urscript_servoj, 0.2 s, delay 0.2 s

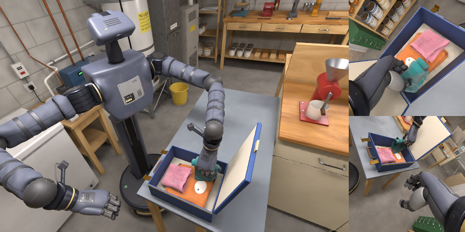R joints 106 87 -110 106 116 -58 -46, 450 -372 232, 0 1 -100, 54 84 0, 41, tips 15 19 124, 21 75 125, 4 75 125, -13 75 122, -27 77 109. L joints 80 18 -86 74 85 -78 -25, 559 48 151, -7 43 -90, -14 89 43, 14, tips 16 -36 122, 21 -64 124, 4 -65 125, -13 -61 122, -28 -63 109. Torso joints 743. Base. Camera 844 -348 854, -59 49 -64, 69 72 -9
servoj([1.8513, 1.5116, -1.9138, 1.8548, 2.0259, -1.0168, -0.8084]) # right
rq_move(147) # right
set_thumb([0.015, 0.019, 0.124]) # right
set_index([0.021, 0.075, 0.125]) # right
set_middle([0.004, 0.075, 0.125]) # right
set_ring([-0.013, 0.075, 0.122]) # right
set_little([-0.027, 0.077, 0.109]) # right
servoj([1.3906, 0.3125, -1.5059, 1.2995, 1.4913, -1.3543, -0.4399]) # left
rq_move(219) # left
set_thumb([0.016, -0.036, 0.122]) # left
set_index([0.021, -0.064, 0.124]) # left
set_middle([0.004, -0.065, 0.125]) # left
set_ring([-0.013, -0.061, 0.122]) # left
set_little([-0.028, -0.063, 0.109]) # left
set_torso([0.743])
set_base([0.000, 0.000, 0.0000])

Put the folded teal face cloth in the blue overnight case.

servoj([1.8497, 1.5113, -1.9150, 1.8544, 2.0258, -1.0144, -0.8100]) # right
rq_move(146) # right
set_index([0.021, 0.074, 0.125]) # right
servoj([1.3805, 0.2702, -1.5254, 1.2434, 1.4974, -1.3015, -0.4307]) # left
rq_move(255) # left
set_thumb([0.016, -0.040, 0.122]) # left
set_index([0.021, -0.060, 0.124]) # left
set_middle([0.004, -0.064, 0.124]) # left
set_little([-0.028, -0.064, 0.109]) # left
set_base([0.000, 0.000, -0.0006])
